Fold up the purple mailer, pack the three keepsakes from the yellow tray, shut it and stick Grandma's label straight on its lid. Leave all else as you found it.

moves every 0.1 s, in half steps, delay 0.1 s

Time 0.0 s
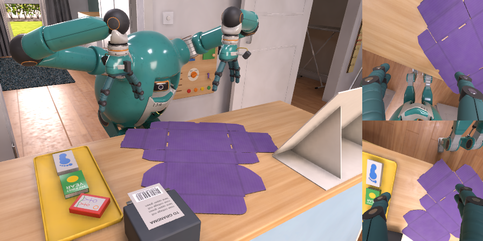C525 R457578451500600500563500578126t500425646i512574647m488574647e386541459 L546574500500600500437500422126t500575645i512426647m488426647e576528568

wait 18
R504500499t500501500i500499500m500499500 L507502502t500499500i500501500m500501500
R518500499t500509500i500491500m500491500 L547510514497500503500t500491500i500509500m500509500
R537500500t500512500i500488500m500488500 L592520525495500504500t500488500i500512500m500512500
R548500499t500511500i500489500m500489500 L614526531495500505500t500489500i500511500m500511500
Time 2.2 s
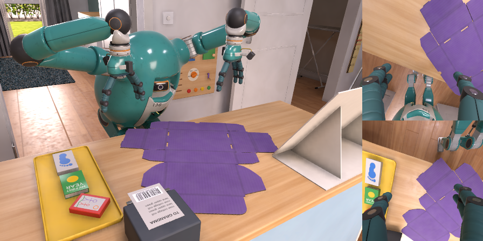C525 R459578451500600500563500578121t500430646i512568647m488568647e387541458 L553576502499600498437498422121t500570646i512432647m488432647e578530570

R548500499t500508499i500490499m500490499 L614526531493500506500t500492500i500511500m500511500
R543500499t500506500i500489500m500489500 L610524532493500504500t500493500i500511500m500511500
R543500499t500506500i500489500m500489500 L610524532495500504500t500494500i500511500m500511500
R545500498t500506500i500488500m500488500 L612526532495500504500t500494500i500511500m500511500e519522549
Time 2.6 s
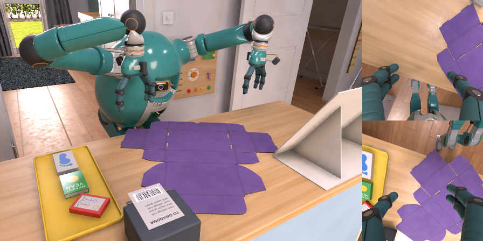C525 R470578451499600500563500578096t500441646i512554647m488554647e397541453 L577581509495600494437492423096t500558646i512446647m488446647e587537584

R545500498t500507500i500489496m500489496 L612526530495500504500t500494499i500511496m500511496e515520539
R539500500t500508500i500489492m500489492 L597520528495500504500t500493499i500511492m500511492e511518532
R529500500t500508500i500487485m500487485 L574516521495500504500t500492499i500513486m500513486
R516500500t500509497i500488487m500488487 L542510511t500491497i500512487m500512487
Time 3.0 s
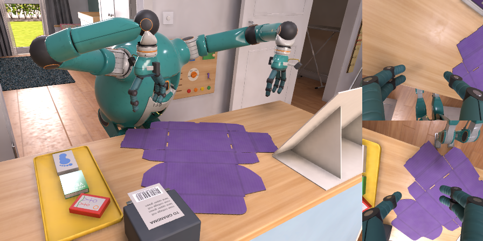C525 R479578451499600500563500578073t500450646i512539641m488539641e406540449 L600586514491599490437486423073t500551645i512460642m488460642e591542592

Rt500509493i500489492m500489492 Lt500491494i500511492m500511492
Rt500509490i500490497m500490497 Lt500491491i500510497m500510497
Rt500512486i500494499m500494499 Lt500487487i500506499m500506499
Rt500511490i500495500m500495500 Lt500489490i500506499m500506499
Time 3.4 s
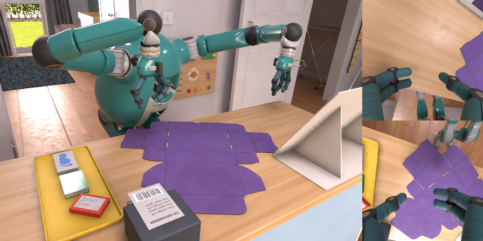C525 R480578451499600500563500578047t500462638i512525631m488525631e408540449 L603587515491599489437486423048t500539638i512474631m488474631e592543593

Rt500509494i500497500m500497500 Lt500491493
Rt500506498 Lt500494498
R499500498t500505500 Lt500495500
R499498496500498500500t500506500 Lt500494500
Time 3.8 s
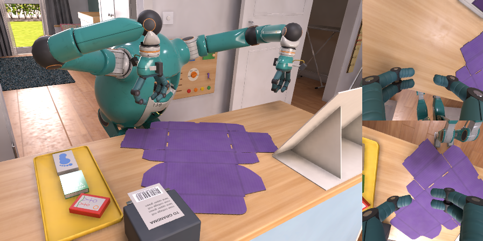C525 R480578451499600500563500578032t500473629i512522631m488522631e408540449 L603587515491599489437486423032t500527629i512478631m488478631e592543593

R496498495i500499499m500499499 Li500501500m500501500
R496498493499496498500t500501500i500499500m500499500 Lt500499500
R495496491499494498500t500501499i500498499m500498499 Lt500499499i500502499m500502499
R495494489499494498500t500501500i500500501m500500501 Lt500499500i500500501m500500501
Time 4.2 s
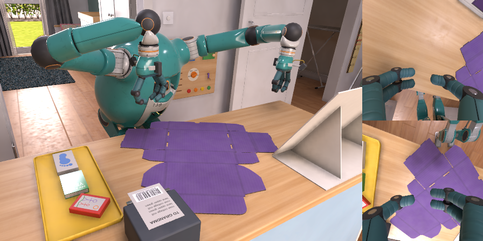C525 R479577449500600500561500579027t500477629i512521630m488521630e407540449 L603587515491599489437486423027t500523629i512479630m488479630e592543593

R494494487499494498500t500501500 Lt500499500i500499500m500500501
R492496486497494497500i500501500m500501500 Li500499500m500499500
R492494486497492497500
R491494484499490496500
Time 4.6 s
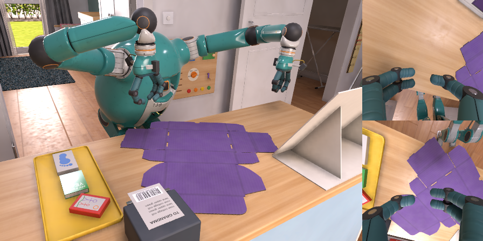C525 R478576446502600499557500582026t500478629i512521631m488521631e405540450 L603587515491599489437486423026t500522629i512479630m488479631e592543593

R490494480499490496500
R488494478499490496500
R488494478499488496500
R487494476498486494500e484508502
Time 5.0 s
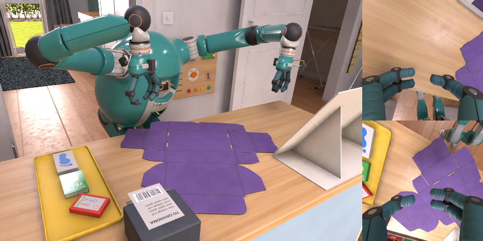C525 R476575442505600499550498586026t500478629i512521630m488521630e402541451 L603587515491599489437486423027t500522629i512479630m488479630e592543593

R487496476498486494500e484512500
R487498476498486492500e484516500
R487500475500484492500e482514503
R487502475500482492500e484516502
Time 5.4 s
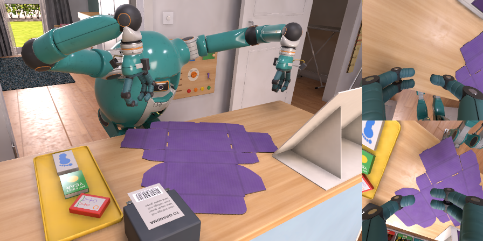C525 R473574437511599498541497591026t500478629i512521630m488521630e399543452 L603587515491599489438486423027t500522629i512479630m488479630e591543593

R487504475500482492500e487522499 L500500500
R489504474500480492500e489528497
R491506474501478489500e493528496
R496510476501478489500e489526499
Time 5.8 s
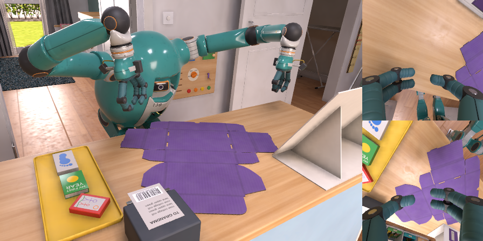C525 R470574431517599501527495596026t500478629i512521630m488521630e396548452 L603587515491599489437486423027t500522629i512479630m488479630e592543593

R498514478501478489500e496528495
R501516479499474490500e496530495
R504516478501472487500e504536491
R509520481501472487500e506536490
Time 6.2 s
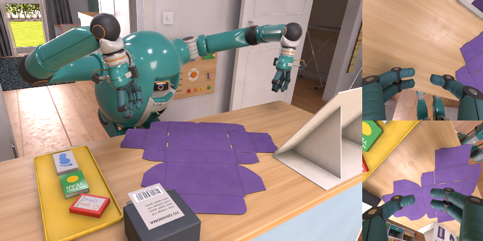C525 R470577427524597505508493599026t500478629i512521630m488521630e394554451 L603587515491599489437486423027t500522629i512479630m488479630e591543593

R516522483500470485500e509536489
R521522486498468486500e513538488
R527522486498466486500e524536483
R532522489498464486500e526534482
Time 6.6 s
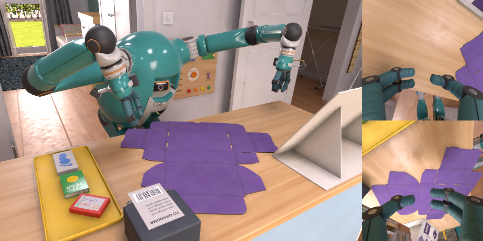C525 R474581423532594512484493598026t500478629i512521630m488521630e397562448 L603587515491599489437486423027t500522629i512479630m488479630e591543593

R540522493496462486500e531532483 Le500502500
R545522498496462485500e536528482
R550516501496460485500e541528483
R553514504494460485500e543526484
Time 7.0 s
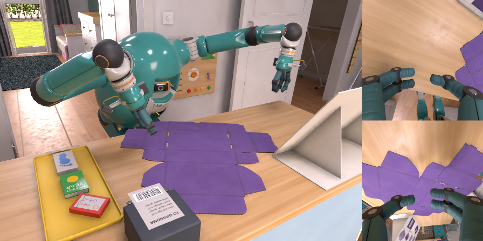C525 R483586422537591520456498590026t500478629i512521630m488521630e403568444 L603587515491599489437486423027t500522629i512479630m488479630e591543593

R560512508492458486500
R564516514492456486500
R569510516492456486500e556512485
R570508520492456486500e558498484
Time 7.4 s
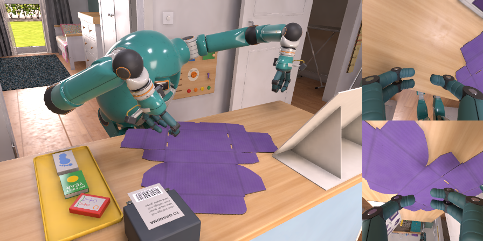C525 R496589424539588528430509570026t500478629i512521630m488521630e414573441 L603587515491599489437486423027t500522629i512479630m488479630e591542593

R571508524490454486500e558494486
R572510530489454489500e561496489
R569510533489454489500e562492491
R568510537489454489500e562488493
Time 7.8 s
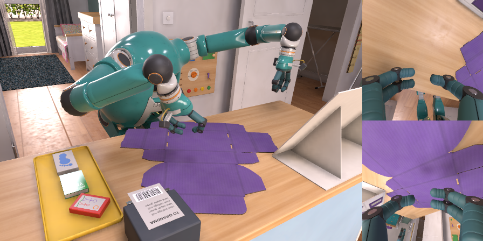C525 R511591429535587534411520541026t500478629i512521630m488521630e428572437 L603587515491599489437486423027t500522629i512479630m488479630e591543593

R566508538487456491500e559482496
R562504537487456491500e560476498
R556504537488458493500e556474501
R553502533486460494500e549468503
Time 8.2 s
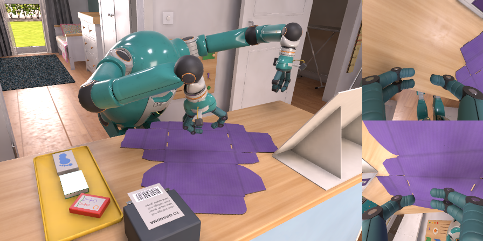C525 R525593437528588538404528507026t500478629i512521630m488521630e441569436 L603587515491599489437486423027t500522629i512479630m488479630e591542593

R548500532484460494500e551468505
R543498530484462494500e543470507
R540494526484464494500e544466509
R535494522484468496500e540462510
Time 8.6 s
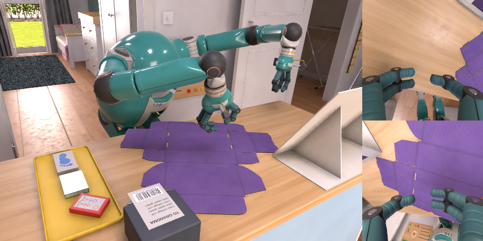C525 R535593444521592534408530475026t500478629i512521630m488521630e452562437 L603587515491599489437486423027t500522629i512479630m488479630e591543593

R531494521485468498500e534460511
R528494517485470498500e532462510
R526490513485474498500e528466513 Le500502500
R522490511485476498500e522470513
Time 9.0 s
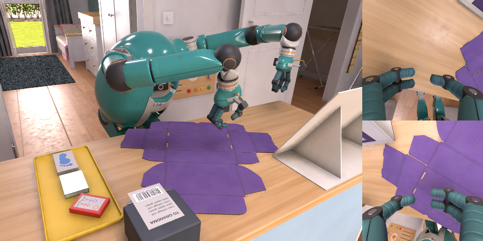C525 R542591447515595528417527451026t500478629i512521630m488521630e461554440 L603587515491599489437486423027t500522629i512479630m488479630e591543593

R517488508485476498500e524470512
R516488504487478499500e518468514
R513490503487482499500e516470512
R513490503487484499500e516472512
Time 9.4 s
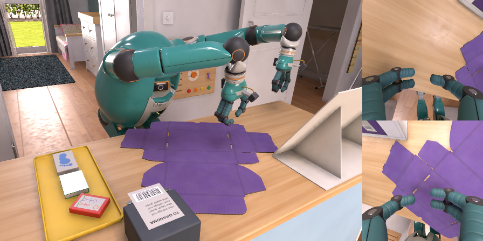C525 R545589448511597520427522436026t500478629i512521630m488521630e466547442 L603587515491599489437486423027t500522629i512479630m488479630e591543593

R511490501489486499500e513476511
R508490500492488500500e509480510
R506490500492490500500e506482509
R504494499494492500500e506484507
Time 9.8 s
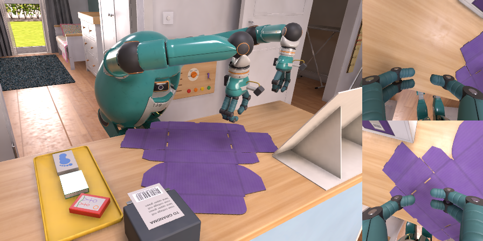C525 R548587448510599514434517427026t500478629i512521630m488521630e469542445 L603587515491599489437486423027t500522629i512479630m488479630e591543593

R504496499494494502500
R502496499496496501500
hold
R500498500
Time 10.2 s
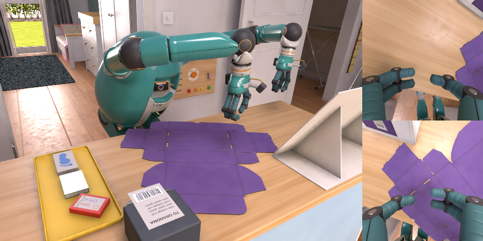C525 R548586448509599511437514424026t500478629i512521630m488521630e470539446 L603587515491599489437486423027t500522629i512479630m488479630e591543593

hold
R500500500500498500500
hold
hold
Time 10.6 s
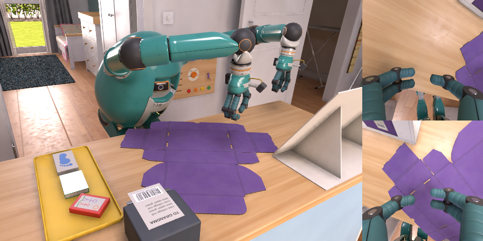C525 R548586448509599511437514423026t500478629i512521630m488521630e470539446 L603587515491599489437486423027t500522629i512479630m488479630e591543593

B500502496
B501506489
B502510481
B504515472
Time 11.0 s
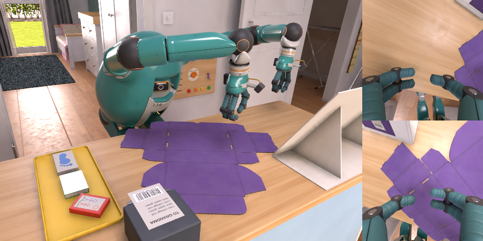C525 R546586447509599511436514425026t500478629i512521630m488521630e469539447 L603587513491599489436486425027t500522629i512479630m488479630e592543592

B505519464
B506523457
B506526450
B507529445
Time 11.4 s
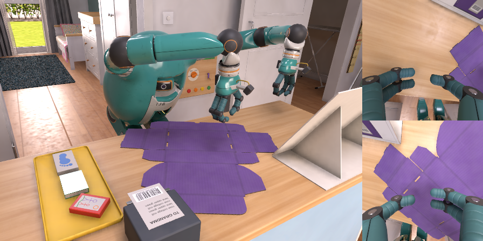C525 R538586443510599510428514432026t500478629i512521630m488521630e462539451 L602587502489599491428486432027t500522629i512479630m488479630e600543583

B508532440
R502500499 B509534436
B509535432
B510536430
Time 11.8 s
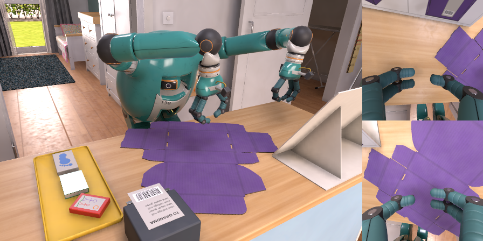C525 R524586439512599508416514447026t500478629i512521630m488521630e450539460 L597587485488599493416486447027t500522629i512479630m488479630e610543565

B510537428
B510537428
B510537431
B509536433
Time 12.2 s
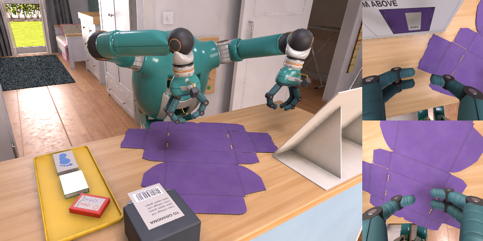C525 R506586437513599505407514466026t500478629i512521630m488521630e439539474 L587587466486599496407486466027t500522629i512479630m488479630e617543542

B509534435
B508531439
B508529444
B507526450
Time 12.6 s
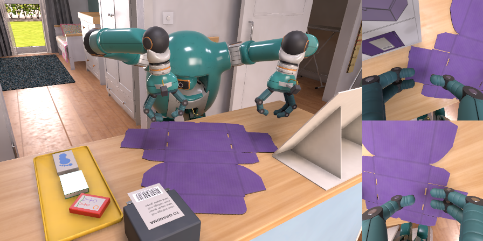C525 R490586439514599502402514485026t500478629i512521630m488521630e432539488 L576587452486599498402486485027t500522629i512479630m488479630e619543520

B505523457
B504519463
B503515471
B502511480
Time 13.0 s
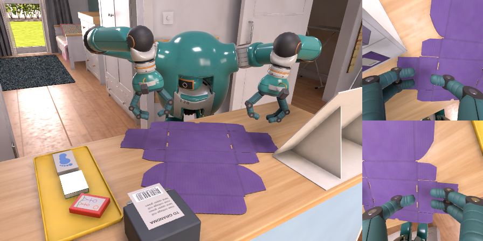C525 R481586441514599501401514497026t500478629i512521630m488521630e428539498 L567587444486599500401486497027t500522629i512479630m488479630e619543504

B502506488
hold
hold
hold
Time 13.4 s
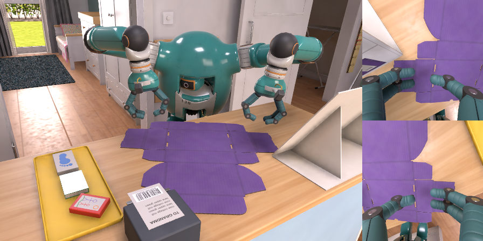C525 R478586442514599500401514500026t500478629i512521630m488521630e427539501 L565587442486599500401486500027t500522629i512479630m488479630e618543500

hold
hold
hold
R497538488 L496536486499500496500
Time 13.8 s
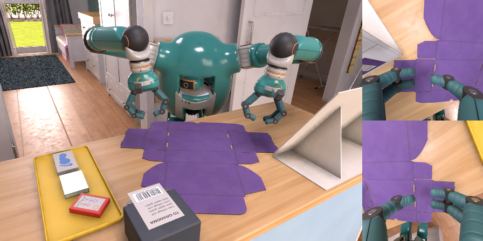C525 R478586442514599500401514500026t500478629i512521630m488521630e427539501 L565587442486599500401486500027t500522629i512479630m488479630e618543500

R494576479500502500500 L494570471500502492500
R495594472 L492586463502502491500
R495588472 L491582465500502492500
R494574479498502501500 L495572472498502492500
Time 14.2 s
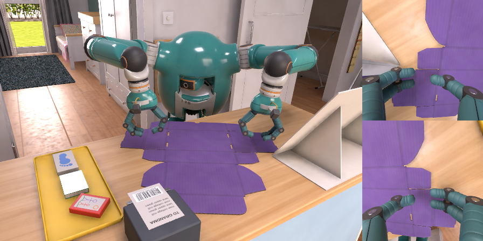C525 R477601437514599501401514501026t500478629i512521630m488521630e428545499 L563602436491600501400491501027t500522629i512479630m488479630e613548496

R495560483 L496558478498502494500
R497546490 L496544486499500496500
R499534496 L499534496
R500524500 L500524500
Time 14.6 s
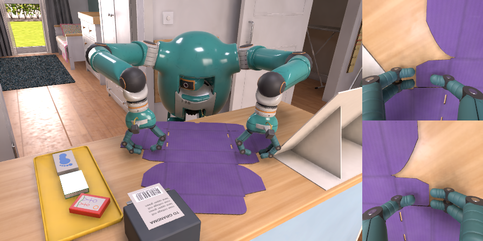C525 R476613434513599500401513502026t500478629i512521630m488521630e429552497 L562613432495600501400495502027t500522629i512479630m488479630e608554493

R502518501 L501516502
L500508500
Ri500500501m500500501
Lt500501501
Rm500500502
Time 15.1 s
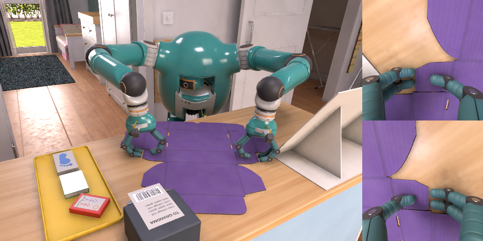C525 R476616434513599499401513502026t500478629i512521630m488521630e429554497 L562616432495600500400495502026t500522629i512479630m488479630e608556493

Ri500500502 L500504500501500502500
R508506500 L497504503500500508500
R516506500501500498500i500501502m500501502 L491504505500500515500t500502502
R519506501502500491500 L488504503501500518500i500500501m500500501
R515506500500500485500 L488504501501500518500t500500501
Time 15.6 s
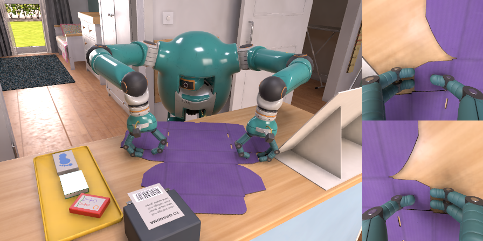C525 R477615434513599499401513502026t500478629i512521631m488521630e429554497 L562616432489599500401489502027t500522630i512478630m488479630e611556494

R513504501501500479500 L488500501501500520500t500499499
R511500501501500473500i500497500 L490498501502502522500t500499499i500503501m500503501
R509494502503498472500m500496500e478506510 L492494500502502522500i500504500
R509490502502498477500i500495499e485502506 L492488500501500518500i500505500m500505500
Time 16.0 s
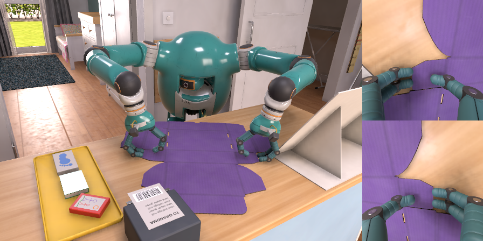C525 R478614434526597499403526503030t500478629i512525632m488525632e425556499 L561614432476597500403476502030t500522630i512475631m488475631e615558495

R513482501i500494499m500494499e491500506 L490482501500500515500i500507498m500506498
R516474500i500493498m500493498 L486476502499502511500i500508498m500508498
R523466502i500492497m500492497 L478468502500502508500i500509497m500508497
R534462501i500491497m500491497 L468462503500502508500m500509497
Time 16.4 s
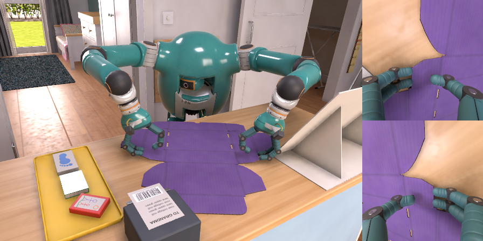C525 R478611434534594499406534502031t500478629i512526633m488526633e423555500 L561611432467595500405467501031t500522629i512474633m488474633e618559497

R552460502i500490496m500490496 L449458502i500510496m500510496e476480490
R571462501i500490497m500489497 L430462502i500511496m500511496e465476487
R587482501i500490498m500490498 L414482503i500510498m500510498
R587510501501498498500m500495501 L411510501
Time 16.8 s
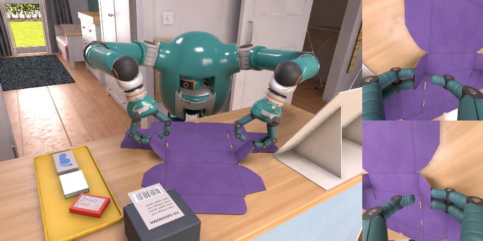C525 R486600434535594498406535502024t500478629i512519628m488519627e428551498 L554600433465594499406465502024t500522629i512481628m488481627e614554495

R579528501502500491500i500501504m500501504 L419528501502500508500i500499504m500498504
R566534500500500485500i500504504m500505504 L432530500500500515500i500497503m500494503
R550536501500500484500i500505503m500506502 L451536503500500515500i500496503m500494503
R535544501501500487500i500506502m500506501 L465544501499500513500i500496502m500494502
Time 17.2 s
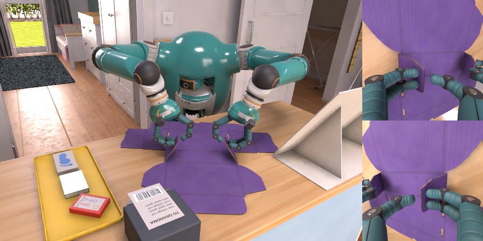C525 R502604434540592499408540502020t500478629i512515629m488515629e436554494 L537604433460592501408460502020t500522630i512485629m488485629e605556492

R519542501500500492500i500505502 L481542499500500508500i500495502
R508530500i500505501 L492532500i500496501
Ri500504501 Li500497500
R500504500i500505501 L500504500i500497500
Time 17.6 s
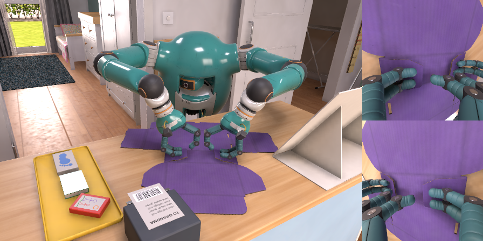C525 R507611434546589499411546501024t500478629i512519631m488520630e436559493 L532611433455589501411455502025t500522629i512481631m488480630e604561491

R496478499501500504500m500502501 L504478499501500498500i500496500m500498501
R487448499500500506500 L510448499500500494500
R471426500501502510500m500501501 L529426500499500490500i500499500
R455428508500500515500i500499500 L544428509500500485500
